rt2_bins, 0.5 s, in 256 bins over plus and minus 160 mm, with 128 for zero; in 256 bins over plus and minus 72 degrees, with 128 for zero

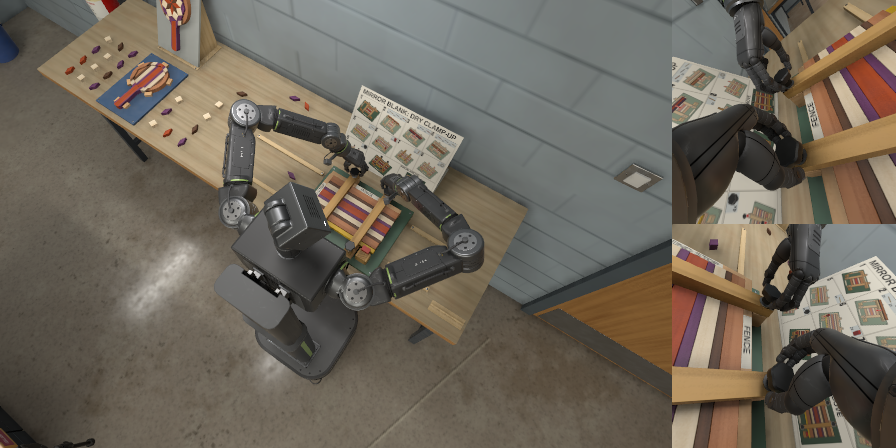R 502 -81 106, -1 -1 -100, 57 82 -2, 38, tips 12 15 104, 21 65 106, 5 66 106, -8 34 47, -18 34 43. L 507 70 105, 0 2 -100, -34 94 2, 37, tips 14 -14 104, 20 -65 106, 5 -64 105, -8 -35 47, -18 -35 43. Base. Camera -157 -294 1355, 33 22 -92, 56 -83 0

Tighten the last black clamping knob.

0 128 127 128 129 128 201 144 129 130 129 127 125 128 128 125 128 128 128 135 128 126 134 128 128 127 129 129 201 147 127 125 128 128 131 127 129 130 128 128 129 135 128 129 132 128 128 128
